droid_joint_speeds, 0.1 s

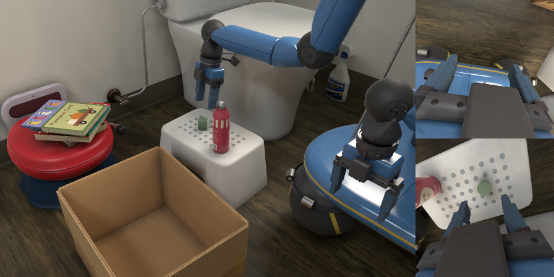R joints 79 10 83 8 -91 -72, 195 -629 280, 14 -1 -99, -10 -99 0, 58. L joints -46 -1 110 0 -108 46, 318 -29 349, 0 0 -100, 0 -100 0, 94. Torso joints 207. Camera 899 177 875, -54 -62 -57, -75 67 -1

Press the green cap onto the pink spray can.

[-0.01, 0.01, -0.07, 0.00, 0.05, 0.00, 0.38, 0.00, -0.01, 0.00, 0.00, 0.01, 0.00, 0.00, 0.000]
